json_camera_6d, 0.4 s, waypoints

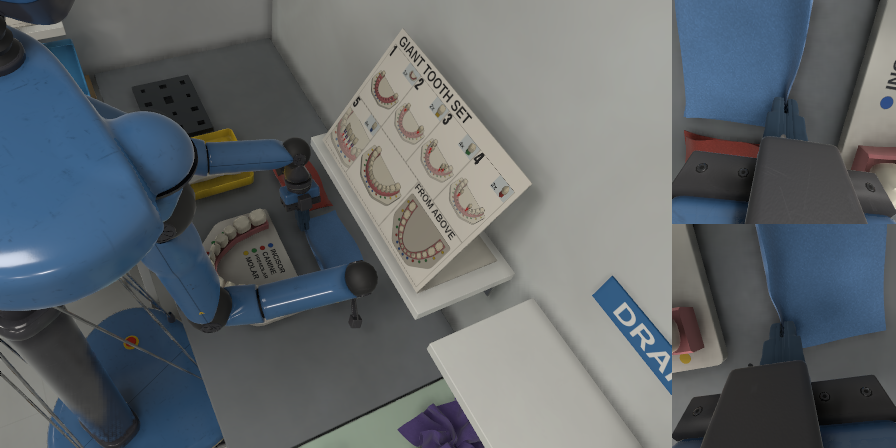R -2 165 1403, -24 22 95, 91 -29 29, 3. L -88 1 1508, 5 79 62, -91 29 -29, 3. Base. Camera 1252, 10 -57 -81
{"right": {"position": [-0.002, 0.165, 1.403], "rotation": [-0.336, -0.933, 0.130, 0.911, -0.287, 0.295], "gripper": 0.003}, "left": {"position": [-0.088, 0.001, 1.508], "rotation": [0.409, 0.547, -0.730, -0.911, 0.289, -0.295], "gripper": 0.003}, "base": [0.000, 0.000, 0.000]}

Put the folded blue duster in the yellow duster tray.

{"right": {"position": [-0.003, 0.164, 1.400], "rotation": [-0.367, -0.922, 0.126, 0.907, -0.325, 0.268], "gripper": 0.005}, "left": {"position": [-0.088, -0.001, 1.505], "rotation": [0.410, 0.547, -0.730, -0.907, 0.329, -0.263], "gripper": 0.005}, "base": [0.000, 0.000, 0.000]}
